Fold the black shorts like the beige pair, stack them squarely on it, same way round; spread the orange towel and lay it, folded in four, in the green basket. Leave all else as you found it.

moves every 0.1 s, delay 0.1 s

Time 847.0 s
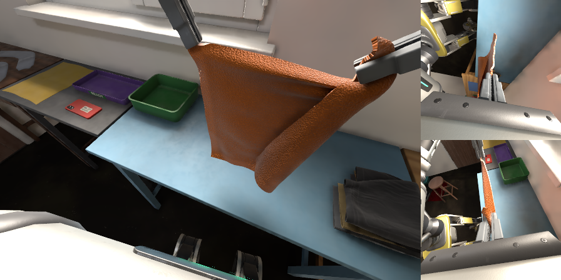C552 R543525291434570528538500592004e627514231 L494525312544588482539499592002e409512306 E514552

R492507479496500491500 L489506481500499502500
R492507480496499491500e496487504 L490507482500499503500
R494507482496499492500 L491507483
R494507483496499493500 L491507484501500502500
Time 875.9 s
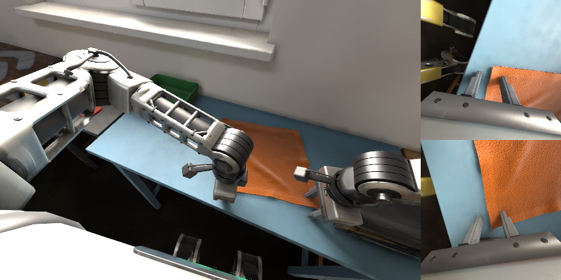C552 R567612281501600508517492598040e625530244 L510612292501600508517492598037e446542318 E514552

R501501505500500500494 L501502503500500500494
R501501506 L501502504
R501501504500500500494 L500502504500500500494
R501501504 L500502504
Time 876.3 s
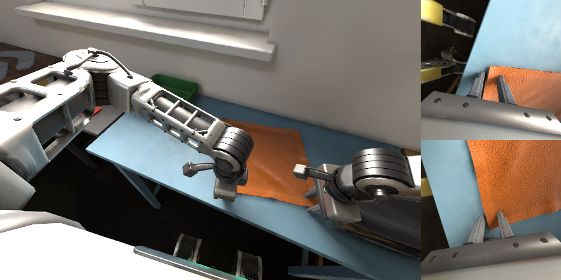C552 R568612282501600508517492598022e625530245 L511612293502600508517492598023e446542318 E514552

R501501503499500500494 L500502503500500500494
hold
R501501501500500500494 L500503501500500500494
hold
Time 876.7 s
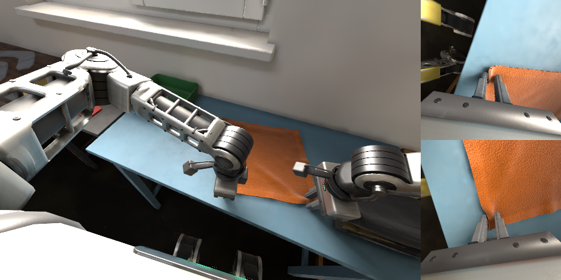C552 R568612283501600508517492598011e625530245 L511612294502600508518491598011e446541318 E514552

R501502500500500500497 L499503500500500501497
hold
R500502499499500500497 L499503500499500500497
hold
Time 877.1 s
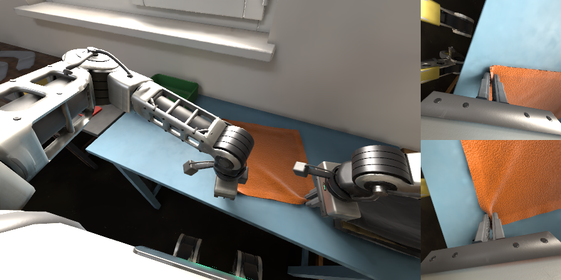C552 R568612283501600508517492598004e625530245 L511612294502600509518491598004e446541318 E514552

hold
R500501496501499500500 L498502494500499501500
R500500493e502496496 L497502488501498500500
R500499492501498500490e502496495 L497500485502497500490
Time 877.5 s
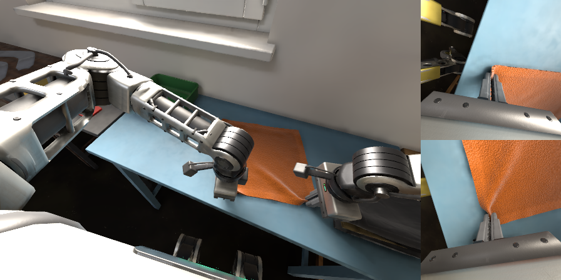C552 R568612282501600509516491598004e625530244 L511612292502600509517491598004e446541318 E514552

R500497493502497499500 L497498485502497500500
R500496494502497499500 L498497488502497500500
R500493497502497500500 L498495491502497500500
R501491500503498500500 L499492496502498500500
